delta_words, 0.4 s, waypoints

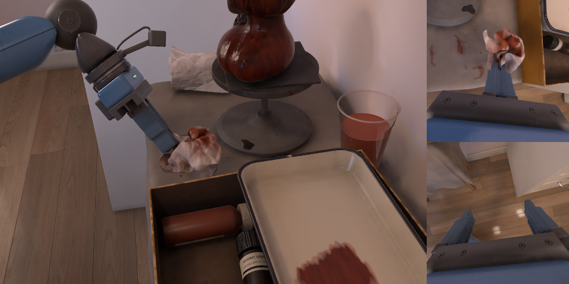R -329 394 92, 49 87 -4, 8 -10 -99, 94. L -96 471 656, 57 77 -28, -3 -32 -95, 3. Camera 540, -3 59 81, 100 5 0

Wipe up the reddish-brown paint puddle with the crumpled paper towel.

R down 1 L right 5 down 5 away 30 tipaway 15 cw 4 open 3
